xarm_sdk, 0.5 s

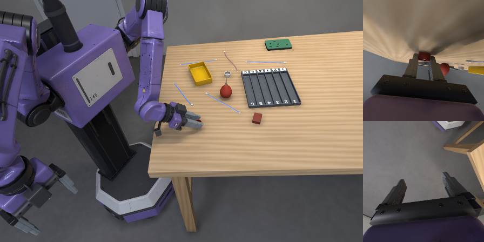R 438 -423 233, 0 0 -100, 0 100 0, 94. L 492 92 23, 58 56 -60, -69 72 0, 29. Base. Camera 842 -420 719, -43 52 -74, 84 53 -12
right.set_servo_cartesian([437.9, -422.7, 233.4, -180.0, 0.0, -180.0])
right.set_gripper_position(850)
left.set_servo_cartesian([491.9, 92.5, 22.6, 179.6, 53.2, -136.5])
left.set_gripper_position(263)
base.move(0.0, 0.0, 0.0)

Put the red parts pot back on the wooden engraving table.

right.set_servo_cartesian([437.8, -423.1, 233.3, -180.0, 0.0, -180.0])
left.set_servo_cartesian([492.2, 92.1, 20.4, 179.6, 53.2, -136.6])
left.set_gripper_position(471)
base.move(0.1, 0.0, 0.0)
